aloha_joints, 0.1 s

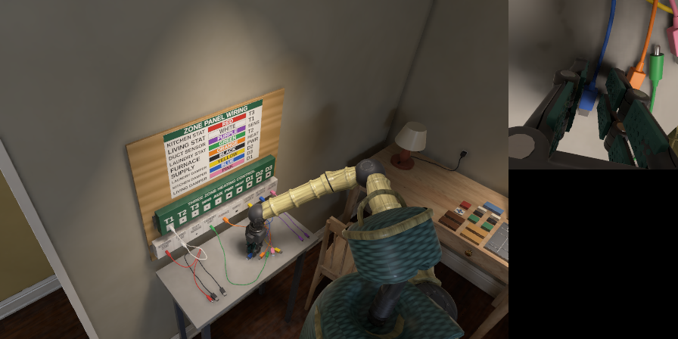R joints 101 18 57 99 -81 -58 -47, 703 51 32, -1 4 -100, -85 -53 -1, 22. Torso joints 677. Camera -235 454 1332, 72 -29 -63, -34 -94 5
[1.767, 0.312, 0.993, 1.724, -1.418, -1.004, -0.822, 0.20, 0.677]

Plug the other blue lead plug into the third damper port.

[1.762, 0.309, 0.988, 1.722, -1.422, -0.997, -0.829, 0.20, 0.677]
